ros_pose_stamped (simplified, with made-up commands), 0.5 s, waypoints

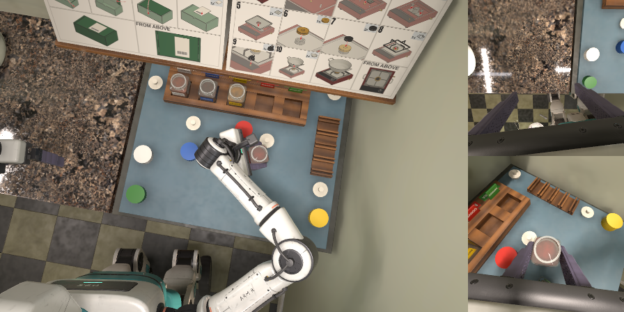R 494 -407 116, 13 -51 -85, -97 -24 0, 56. L 440 175 279, 0 0 -100, 0 -100 0, 128. Base. Camera 332 -328 1158, 15 0 -99, 2 -100 1
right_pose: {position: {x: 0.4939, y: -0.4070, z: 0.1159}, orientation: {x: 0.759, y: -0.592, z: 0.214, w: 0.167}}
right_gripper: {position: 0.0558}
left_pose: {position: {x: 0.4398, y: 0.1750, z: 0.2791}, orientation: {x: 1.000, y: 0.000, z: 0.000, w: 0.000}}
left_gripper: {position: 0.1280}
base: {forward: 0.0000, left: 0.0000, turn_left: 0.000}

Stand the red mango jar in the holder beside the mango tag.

right_pose: {position: {x: 0.6142, y: -0.4341, z: 0.1297}, orientation: {x: 0.916, y: -0.291, z: 0.261, w: 0.085}}
right_gripper: {position: 0.0460}
left_pose: {position: {x: 0.4400, y: 0.1749, z: 0.2789}, orientation: {x: 1.000, y: 0.000, z: 0.000, w: 0.000}}
base: {forward: 0.0000, left: -0.0001, turn_left: 0.000}
